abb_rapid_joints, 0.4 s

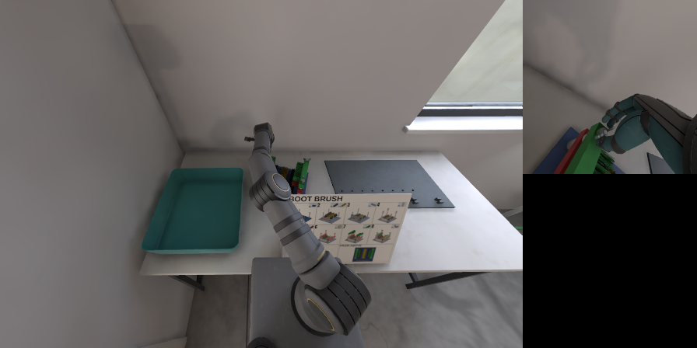R joints -39 71 -57 50 38 45 26, 688 126 143, 0 0 -100, 94 -35 0, 21, tips 10 23 105, 20 56 105, 7 57 106. Torso joints 580. Base. Head 0 50. Camera 17 160 748, 64 0 -77, 0 -100 0
MoveAbsJ [-38.7,70.8,-56.8,50.3,38.2,44.7,25.7], vmax, fine, tool0;
g_MoveTo 21.1;
Set_thumb [9.6,22.7,104.7];
Set_index [20.0,56.0,105.5];
Set_middle [6.5,56.8,105.7];
Set_torso [579.8];
Set_base [0.0,0.0,0.0];
Set_head [0.0,49.9];

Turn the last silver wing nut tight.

MoveAbsJ [-36.1,62.6,-48.9,56.5,40.4,39.7,5.2], vmax, fine, tool0;
g_MoveTo 27.8;
Set_thumb [12.7,19.2,104.6];
Set_index [20.0,59.4,105.5];
Set_middle [5.8,59.4,105.6];
Set_base [0.0,-0.1,0.0];
